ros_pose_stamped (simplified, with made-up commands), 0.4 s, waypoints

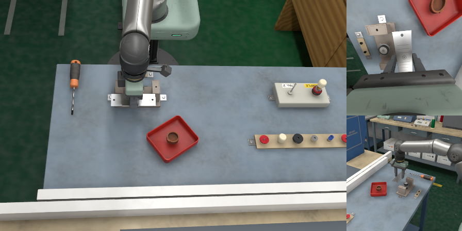R 618 -78 93, 0 0 -100, 100 0 0, 43. Base. Camera 1269 -106 1067, -51 13 -85, 7 99 10
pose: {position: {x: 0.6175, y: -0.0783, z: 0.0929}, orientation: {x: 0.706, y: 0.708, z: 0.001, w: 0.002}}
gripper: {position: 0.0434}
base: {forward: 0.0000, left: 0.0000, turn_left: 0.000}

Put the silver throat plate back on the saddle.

pose: {position: {x: 0.5604, y: -0.0648, z: 0.0959}, orientation: {x: 0.709, y: 0.705, z: 0.001, w: 0.002}}
gripper: {position: 0.0334}
base: {forward: 0.0001, left: 0.0000, turn_left: 0.000}
